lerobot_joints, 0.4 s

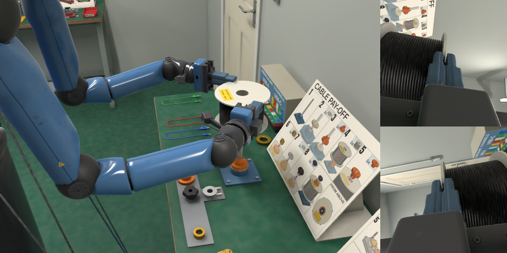R joints -7 7 88 85 -46 7, 613 11 1099, 61 79 0, 0 0 -100, 4. L joints 17 -3 99 86 -54 8, 585 181 1099, 80 -60 0, 0 0 100, 4. Torso joints 802. Base. Camera 325 -858 1630, 10 83 -54, 99 -14 -4
{"right_j1.pos": -7.0, "right_j2.pos": 6.7, "right_j3.pos": 88.2, "right_j4.pos": 84.9, "right_j5.pos": -45.8, "right_j6.pos": 7.2, "right_grip.pos": 4, "left_j1.pos": 16.9, "left_j2.pos": -2.7, "left_j3.pos": 98.9, "left_j4.pos": 85.8, "left_j5.pos": -53.9, "left_j6.pos": 7.6, "left_grip.pos": 4, "t1.pos": 802.3, "forward.pos": 0.0, "left.pos": 0.0, "turn_left.pos": 0.0}

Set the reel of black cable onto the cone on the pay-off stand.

{"right_j1.pos": -6.6, "right_j2.pos": 6.7, "right_j3.pos": 85.7, "right_j4.pos": 87.6, "right_j5.pos": -46.5, "right_j6.pos": 3.6, "right_grip.pos": 0, "left_j1.pos": 16.7, "left_j2.pos": -2.9, "left_j3.pos": 96.7, "left_j4.pos": 88.0, "left_j5.pos": -53.1, "left_j6.pos": 4.4, "left_grip.pos": 0, "t1.pos": 802.7, "forward.pos": -0.1, "left.pos": 0.0, "turn_left.pos": 0.0}
